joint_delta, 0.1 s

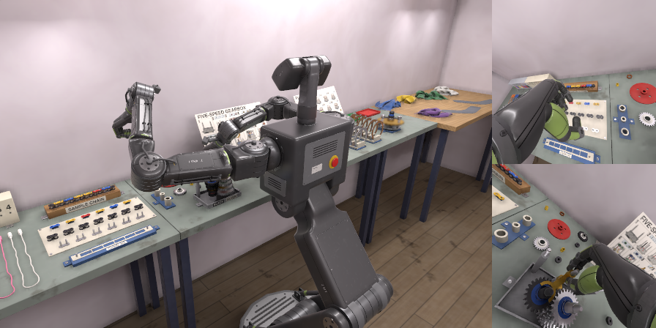R joints 94 -1 -96 98 56 -87 100, 435 128 125, 1 3 -100, 100 6 1, 10, tips 15 33 125, 25 58 126, 6 58 125, -10 43 56, -22 42 51. L joints 100 79 -66 104 75 -93 55, 459 438 321, 10 -16 -98, -86 -51 0, 20, tips 17 -22 106, 17 -71 108, 6 -44 74, -10 -40 66, -22 -39 60. Torso joints 392. Base. Camera -723 855 769, 71 -57 -42, -62 -78 -1

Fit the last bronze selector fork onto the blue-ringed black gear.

R500500500499500501500490t502511497i498492497m500497499r500500500l500500500 L500500500500500500500501t500500500i500499500m500500500r500500499l501500500
